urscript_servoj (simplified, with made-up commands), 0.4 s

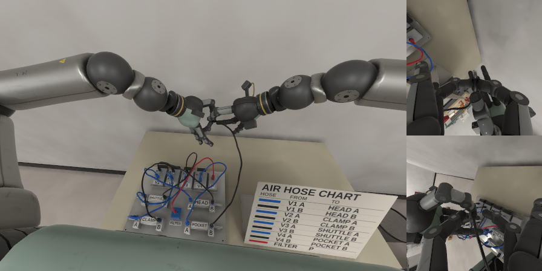R joints 124 51 -115 128 -26 11 -109, 478 -2 1234, 20 76 -62, 38 -64 -67, 29, tips 0 -24 145, 23 103 129, 0 23 147, -23 103 129. L joints 101 50 -84 134 -53 -7 -35, 486 9 1221, 39 -63 -67, 70 -27 67, 5, tips 0 13 128, 23 -88 140, 0 -9 130, -23 -78 145. Torso joints 830. Base. Head 6 49. Camera 133 8 1553, 65 7 -76, 10 -99 0
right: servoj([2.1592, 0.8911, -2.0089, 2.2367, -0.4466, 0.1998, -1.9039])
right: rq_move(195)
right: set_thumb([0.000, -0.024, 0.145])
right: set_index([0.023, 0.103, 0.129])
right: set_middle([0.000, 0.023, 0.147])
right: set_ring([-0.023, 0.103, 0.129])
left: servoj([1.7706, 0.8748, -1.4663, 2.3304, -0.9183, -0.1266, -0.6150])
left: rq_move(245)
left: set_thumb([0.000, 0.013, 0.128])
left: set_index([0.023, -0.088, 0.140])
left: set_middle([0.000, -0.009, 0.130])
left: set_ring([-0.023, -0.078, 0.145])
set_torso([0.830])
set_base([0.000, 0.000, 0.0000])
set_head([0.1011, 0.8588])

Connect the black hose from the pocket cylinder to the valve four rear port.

right: servoj([2.1558, 0.8885, -2.0087, 2.2369, -0.4441, 0.1935, -1.9042])
right: rq_move(216)
right: set_thumb([0.000, -0.018, 0.145])
right: set_middle([0.000, 0.018, 0.147])
right: set_ring([-0.023, 0.103, 0.128])
left: rq_move(255)
left: set_thumb([0.000, 0.001, 0.119])
left: set_index([0.023, -0.089, 0.140])
left: set_middle([0.000, 0.013, 0.114])
set_head([0.1025, 0.8564])
